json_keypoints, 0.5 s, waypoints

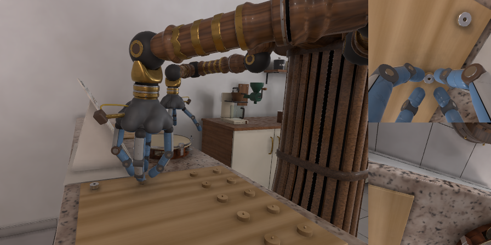R 497 -342 910, 1 3 -100, 45 89 4, 195, tips 0 -137 159, 138 0 162, 0 138 161, -138 0 162. L 751 145 917, 3 -8 -100, 93 -36 5, 28, tips 0 23 179, 24 0 179, 0 -24 179, -23 0 179. Base. Camera 864 655 1121, -39 -91 -16, -92 39 3
{"right": {"points": [495.2, -346.0, 1029.7, 448.0, -437.9, 905.9, 545.8, -246.1, 913.6], "thumb": [0.0, -137.1, 158.9], "index": [138.2, -0.1, 162.0], "middle": [-0.1, 138.2, 161.5], "ring": [-137.9, 0.1, 161.8]}, "left": {"points": [747.9, 155.2, 1036.3, 773.2, 136.5, 918.1, 728.6, 153.8, 915.5], "thumb": [0.0, 23.3, 178.7], "index": [24.3, 0.1, 178.9], "middle": [-0.1, -24.3, 179.1], "ring": [-23.3, -0.2, 179.0]}, "base": [0.0, 0.0, 0.000]}

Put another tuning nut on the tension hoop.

{"right": {"points": [496.8, -343.0, 1026.2, 447.5, -438.8, 906.2, 545.4, -246.9, 906.2], "thumb": [0.0, -137.7, 158.8], "index": [138.5, -0.1, 161.7], "middle": [-0.1, 132.6, 165.8], "ring": [-138.5, 0.1, 162.2]}, "left": {"points": [748.8, 152.3, 1040.3, 773.5, 137.3, 921.4, 727.8, 151.7, 919.7], "index": [24.1, -0.1, 179.0], "middle": [0.0, -24.0, 179.1], "ring": [-23.4, -0.2, 179.0]}, "base": [0.1, 0.0, 0.000]}
